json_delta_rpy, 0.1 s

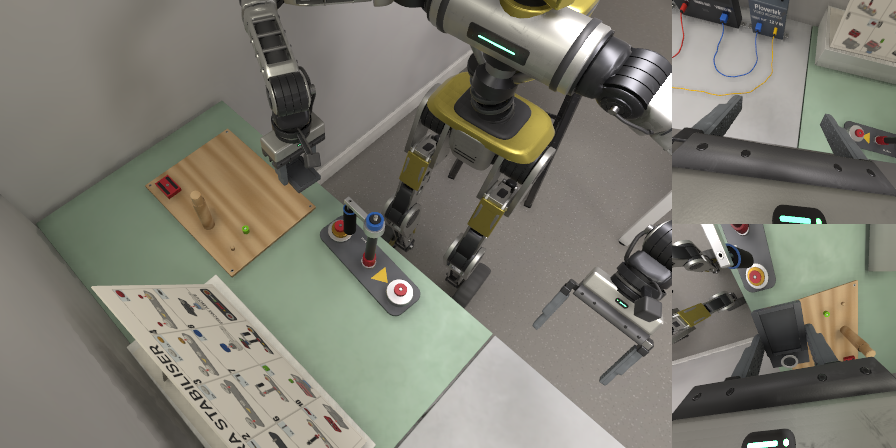R 439 -194 212, 0 0 -100, 98 -18 0, 56. L 429 383 245, 69 -6 -72, -10 -99 -2, 110. Base. Camera 824 224 1004, -38 -31 -87, -64 77 1

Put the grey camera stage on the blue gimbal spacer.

{"right": {"position": {"x": -5.0, "y": 23.9, "z": 12.9}, "grip": 0.40}}
